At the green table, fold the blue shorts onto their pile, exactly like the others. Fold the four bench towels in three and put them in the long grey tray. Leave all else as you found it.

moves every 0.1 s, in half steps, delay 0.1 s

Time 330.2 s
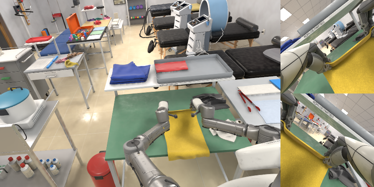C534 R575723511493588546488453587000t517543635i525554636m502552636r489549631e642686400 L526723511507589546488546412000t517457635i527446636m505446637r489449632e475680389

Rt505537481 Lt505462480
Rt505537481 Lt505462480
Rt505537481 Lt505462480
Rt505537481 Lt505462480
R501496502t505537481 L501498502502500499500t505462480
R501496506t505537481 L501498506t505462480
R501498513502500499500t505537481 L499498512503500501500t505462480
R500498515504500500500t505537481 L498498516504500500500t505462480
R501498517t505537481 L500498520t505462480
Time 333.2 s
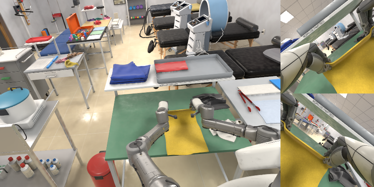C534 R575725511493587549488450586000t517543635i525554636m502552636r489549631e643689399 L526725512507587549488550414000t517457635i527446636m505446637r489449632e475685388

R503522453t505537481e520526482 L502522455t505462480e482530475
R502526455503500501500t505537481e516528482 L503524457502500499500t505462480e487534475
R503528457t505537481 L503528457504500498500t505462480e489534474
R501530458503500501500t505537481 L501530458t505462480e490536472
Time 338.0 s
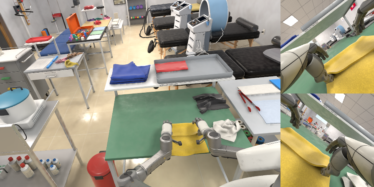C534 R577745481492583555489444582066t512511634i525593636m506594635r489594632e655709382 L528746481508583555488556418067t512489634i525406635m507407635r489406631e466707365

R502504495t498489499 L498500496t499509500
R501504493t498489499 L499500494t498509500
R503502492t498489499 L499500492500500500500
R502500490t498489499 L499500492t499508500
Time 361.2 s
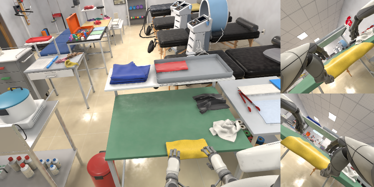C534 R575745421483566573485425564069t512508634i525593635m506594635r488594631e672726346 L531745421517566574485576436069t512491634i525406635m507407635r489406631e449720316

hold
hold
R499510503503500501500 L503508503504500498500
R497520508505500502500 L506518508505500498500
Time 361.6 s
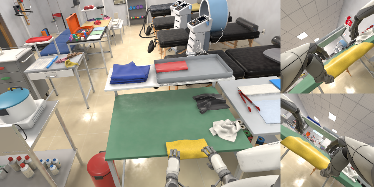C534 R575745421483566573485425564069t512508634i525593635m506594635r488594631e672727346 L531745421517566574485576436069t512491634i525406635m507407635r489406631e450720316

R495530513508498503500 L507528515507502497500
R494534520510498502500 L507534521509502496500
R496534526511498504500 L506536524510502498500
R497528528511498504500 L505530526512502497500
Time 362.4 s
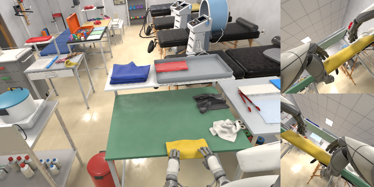C534 R573756432480554582488416553069t512508634i525593635m506594635r488594631e665727352 L533756432521553582488585448069t512491634i525406635m507407635r489406631e456722327

R498504540 L498502540
R500500539 L498498540
R501496532 L499496531
R501498522 L499496522
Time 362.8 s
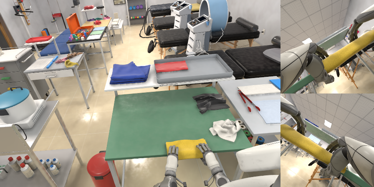C534 R572757441480551583488414550069t512508634i525593635m506594635r488594631e663725357 L532757441521552583488586450069t512491634i525406635m507407635r489406631e458722334

R500498511 L500498511
hold
hold
hold
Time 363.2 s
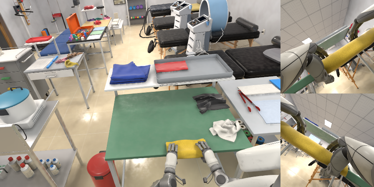C534 R572757443480552583488414550069t512508634i525593635m506594635r488594631e662725358 L532757443521552583488586450069t512491634i525406635m507407635r489406631e459722335

hold
R502496495t500503500i500498500m500498500r500498500 L502496495t500498500i500503500m500502500r500502500
R502494490t501506500i500495500m500495500r500495500 L500494491t501495500i500506500m500505500r500505500
R501492488i500495500m500495500r500495500 L499492487m500505500r500505500
R501492488t501505500i500495500m500495500r500495500 L499492487t501496500i500505500m500505500r500505500
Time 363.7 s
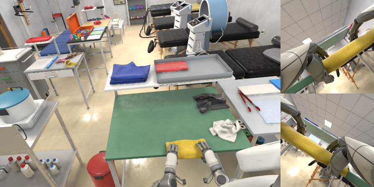C534 R573757442480552583488414550062t512512634i525590635m506590635r489591631e663725357 L532757442521552583488585450062t512488634i525410635m507410635r489409631e458722334

R501494488t501504500i500495500m500495500r500495500 L501494488t501496500i500505500m500505500r500505500
R503494488t501504500i500495500m500495500r500495500 L501494488i500505500m500505500r500505500
R502494490t501504500i500495500m500495500r500495500 L500494489t501496500i500505500m500505500r500505500
R503494492t501504500i500495500m500495500r500495500 L500494491t501496500i500505500m500505500r500505500
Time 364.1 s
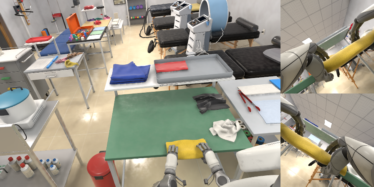C534 R573756440480552583488414550051t513517634i525584635m506584635r489584631e664726356 L532756440521552583488585449052t513484634i525417635m507416635r489415631e457722332

R501494493t501504500i500495500m500495500r500495500 L501494493t501496500i500505500m500505500r500505500
R502494495t501504500i500495500m500495500r500495500 L499494494t501496500i500505500m500505500r500505500
R502494495t501504500i500495500m500495500r500495500 L499494494t501496500i500505500m500505500r500505500
R502494495i500495500m500495500r500495500 L500494496t501496500i500505500m500505500r500505500
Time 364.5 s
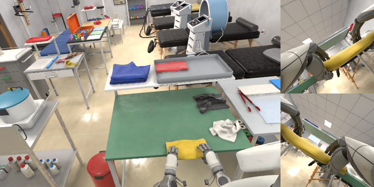C534 R573755439480552583488414550040t514522634i525577635m506578635r489578631e665726355 L532755439521552583488585450040t514479634i525423635m506422635r489422631e456722331

R502494495t501503500i500495500m500495500r500495500 L500492496t501496500i500505500m500505500r500505500
R502494495t501504500i500495500m500495500r500495500 L499492494t501496500i500505500m500505500r500505500
R502494495i500494500m500495500r500495500 L499494494t501496500i499505500m500505500r500505500
R500494496t501504501i500494500m500495500r500495500 L499496494t501496500i499505500m500505500r500505500
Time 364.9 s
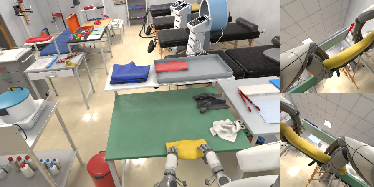C534 R573754438480552583488414550030t515526634i525572636m506572636r489571631e665726355 L532753438521552583488585450030t514474634i525429635m507428636r489428631e456721330

R500494496i500494500m500494500r500495500 L500496496t501496500i500505500m500506500r500505500
R502496495t501504500i500493499m500494499r500495500 L500496496t501495500i500506500m500506500r500505500
R502498495t501506500i500493500m500494500r500494500 L500496496t501495500i500506499m500506499r500505500
R502498495t501506500i500493500m500494500r500494500 Lt501495500i500507499m500507499r500506500
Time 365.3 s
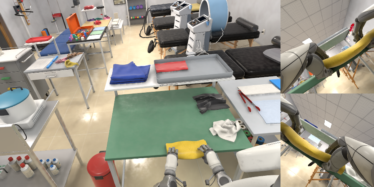C534 R573753437480552583488414550019t515530634i525565636m506566636r489565632e666726355 L531753437521552583488586450019t515470634i525434636m507434636r489434632e455721329

R502498495t501505500i499493500m500494500r500494500 L498498496t501495500i500506499m500507499r500506500
R503498497t501506500i499491499m500493499r500493499 L498498495t501495500i500506500m500507499r500506499
R503498497t501507499i499490498m500492498r500493499 L499498494t501494500i499506500m500507499r500507499
Rt501508499i499494498m500491498r500493499 Lt501493500i499508499m499503499r500507499
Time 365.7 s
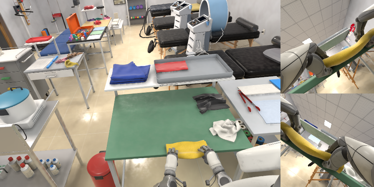C534 R573752437480551583488414550011t516534635i526561637m507562637r489560632e666726354 L531752437521552583488586450013t516467635i526437637m507438637r489440632e455721329

R503500497t501505499i499493498m500496498r500492499 Lt501491498i498508498m499506498r500507499
Rt502519494i497486495m499493496 L499500498t503476492i497516494m499511495r500507499
Rt504532487i495478491m499489494r500493497 Lt505463484i495523490m499515493r500508497
Rt505540481i493474488m499486493r500490496 Lt505460481i495525488m499516492r500509496
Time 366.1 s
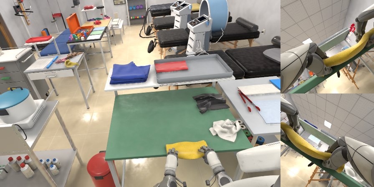C534 R573752437480551583488414550007t516536635i526559637m507560636r488557633e666725354 L531752436521551583488586450008t516464635i526440637m507439637r489443633e455721329

Rt505538482i494474488 Lt505462481i493523489r500509496
Rt505537482r501491496 Lt505462482
R501506497t505537482r501490495 Lt505463482
Rt505537482 Lt505462482
Rt505537482m498486493 Lt505462482i494524489
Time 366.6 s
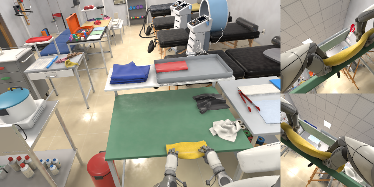C534 R574751437480551584488414549004t517539634i526558637m508560636r488556633e666726354 L531752436521551583488586450006t516463634i526441636m507440637r488443633e455721329

R501504497t505537482r501491496 L497502499t505462482
R501498497496498500500t505537482i493475488 L498496501498500501500t505462482
R502490499493498499500t505537482 L500488500495500502500t505462482m499516493
R501478502492500497500t505537482e510492507 L501476502492498501500t505462482e494496496
R501466502489500496500t505537482i493476489e509490509 L499464503490498502500t505462482
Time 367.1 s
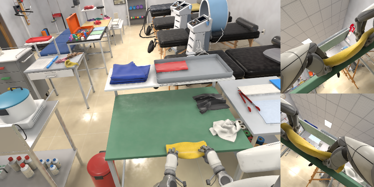C534 R573750437479554582487416552003t517539634i526557636m508559637r489556633e668725355 L531750437521554582487584448006t516463635i526442636m507440637r488444632e454721328

R501458506488500497500t505537482e509488509 L499456507488498503500t505461482m498516492
R501452513488500497500t505538482e507488515 L501450513486500504500t505461482
R502444523485500496500t505538482i493476489m498486493e504484524 L500442524484500503500t505461482i494524489
R499440533483500497500t505538482e500478535 L499440533485500505500t505461482
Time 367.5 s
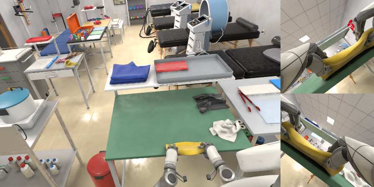C534 R573742439481562576485421560003t516538634i526556636m508559636r489555633e669722358 L531741439519562576485579440005t516463635i526442636m508441637r488447631e453719330

R498436540485502496500t505539482e496470545 L498436540485500505500t505461481
R500434544485502496500t505539482 L499434542485498505500t505460481
R500432544485500496500t505539482 L497434543486498504500t505460481
R501432546488500497500t505539482 L499434547486500504500t505460481e481434576
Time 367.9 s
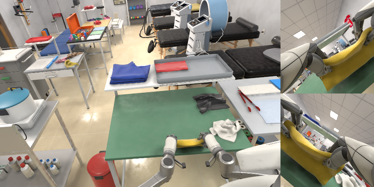C534 R573729448483571568483430569003t516538635i526555636m507558636r489554633e669715368 L531729448518571569483571431005t516463635i525442636m508441637r489448631e449710343

R499430551489500496500t505539481 L499430551488500503500t505460481i495524489e485428579
R499428557489500496500t505539481m498486493 L497428556489498505500t505460481e490426577
R501428561490500498500t505539481 L496428561491498504500t505460481e496426574
R502426563492502497500t505540481 L497428563490500502500t505459481i495524489
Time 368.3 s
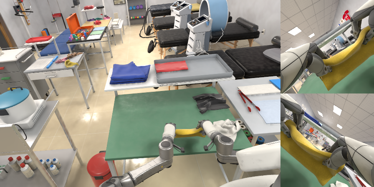C534 R572715459484577562481436575003t516537635i526555636m506558636r489554632e667705380 L531715459516577562481564426005t516464635i525443636m508442637r489448631e447695359

R500426564492502497500t505540481e485434559 L497428563490500502500t505459481
R500428564492500497500t505540481 L495428563490498502500t505459481
R500430564493500499500t505540481 L495430563493498503500t506458481m497516493
R502434563496502500500t505540481 L497432563t506458481
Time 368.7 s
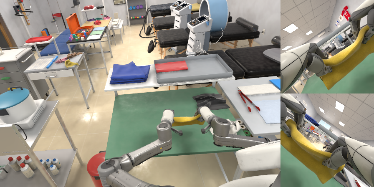C534 R572701473486581557480442579003t516537635i526555636m505557636r489553632e663692391 L530701473515581557481558421006t516464635i525444636m508442637r489448631e448680371

R503436565497502499500t505540481 L495434563496500502500t506458481
R501436565497500499500t505540481e478440538 L495436563t506458480m504514492r500503499
R501434565497500499500t505540481e477436537 L494434566496498502500t506458480
R502440563497502499500t505540481e474444531 L496440561t506458480
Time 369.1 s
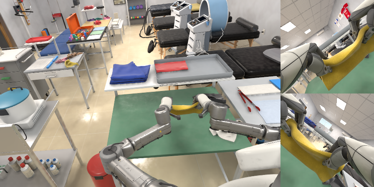C534 R571688487486583554480444581003t516537635i526555636m505557636r489553632e659680399 L530688486514583554480556420005t516465635i525443636m506443637r488450630e453668380

R502452549t505540481 L498452549498500501500t506458480i494524489m498515492
R503468531500500500500t505540481 L497468532t506457480r501503498
R504482514500500500500t505540481 L498482514t506457480
Rt505540481 Lt506457480
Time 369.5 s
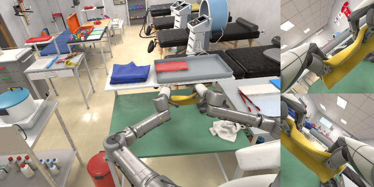C534 R571680496487584552479446581003t516537635i526555636m505557636r489553632e656673402 L529680496514584552479554419005t516465635i526445636m508443637r489450630e456661384

Rt505540481 Lt506456480
Rt505540481 Lt506456480r500502499
Rt505540481 L497498499t506456480
R504492500t505540481e496494502 L497492499t506456480m498516492e503488503
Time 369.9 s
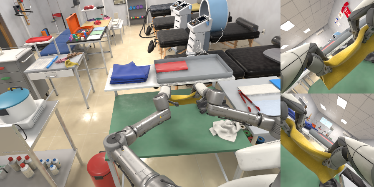C534 R571680496487584553479446581003t516537635i526555636m505557636r489553632e656673402 L529680496514584553479554419005t516465635i526445636m508443637r489449630e456661384

R504482500t505540481e496482502 L499480498t506456480e503476503
R505468498t505540481e498468501 L499466498t506456480e504466505
R505456498t505540481e496460502 L498454496t506456480i493523489e504460505
R504446498t505540481e495454502 L498446496t506456480e504454505
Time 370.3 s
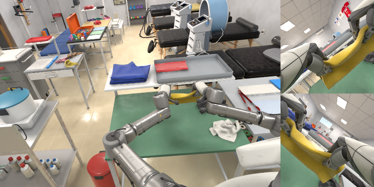C534 R571675496487584553480446581003t516537635i526555636m505557636r489553632e656667402 L529675496514584553480554419005t516465636i526445636m509443637r489449630e456654385

R504448498t505540481e495452502 L499448498t506456480e504454505
R504452500t505540481e496454502 L497450499t506456480e506456504
R504454500t505540481e496456502 L499454498t506456480e506458504
R504456498t505540481e496458502 L499456498t506456480e506458504
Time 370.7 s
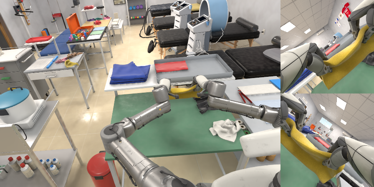C534 R571664496487584553479446581003t516537635i526555636m505557636r489553632e656657402 L529664496514584553480555419005t516465636i526445636m509443637r489449630e456644385

R505456498t505540481e498458501 L499458498t506456480e506458504
R505456498t505540481e496458502 L499456498t506456480e506458504
R504456498t505540481e496460502 L499456498t506456480e506460504
R504462498t505540481e496462500 L497460499t506456480e506464504
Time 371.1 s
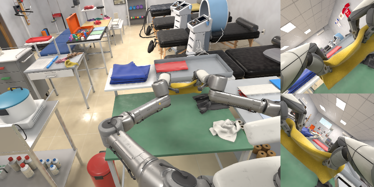C534 R571655496487584553480446581003t516537635i526555636m505557636r489553632e656648402 L529655496514584553480554419005t516465636i526445636m509443637r489449630e456635385

R504460500t505540481e496460500 L497460499t506456480e506462504
R504454498t505540481e496456502 L499454498t506456480e506458504
R505456498t505540481e496458502 L498456496t506456480e506460504
R505458498t505540481e496460500 L498458496t506456480e506462504
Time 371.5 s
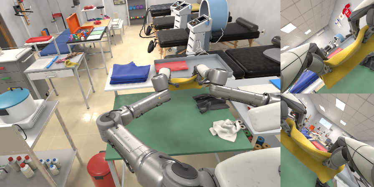C534 R571646496487584553480446581003t516537635i526555636m505557636r489553632e656639402 L529646496514584553480554419005t516465636i526445636m509443637r489449630e456626385

R504464498t505540481e496462500 L499466498t506456480e506464504
R504476498t505540481e497472499 L499476498t506456480e506474504
Rt505540481 Lt506456480
R504498500t505540481 Lt506456480
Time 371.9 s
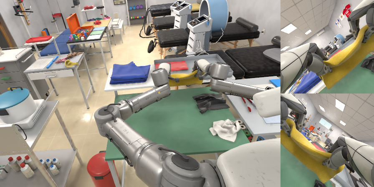C534 R571640496487584553480446581003t516537635i526555636m505557636r489553632e656633402 L529640496514584553480554419005t516465636i526445636m509443637r489449631e456620384

Rt505540481 Lt506456480
Rt505540481 Lt506456480
Rt505540481 Lt506456480
Rt505540481 Lt506456480
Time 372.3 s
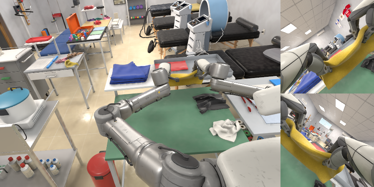C534 R571640496487584553480446581003t516537635i526555636m505557636r489553632e656633402 L529640496514584553480554419005t516465636i526445636m509443637r489449631e456621384

R505498498t505540481 L499496498t506456480
Rt505540481 Lt506456480
Rt505540481 Lt506456480
Rt505540481 Lt506456480 B503500500
Rt505540481 Lt506456480 B510500500
Rt505540481 Lt506456480 B517500500
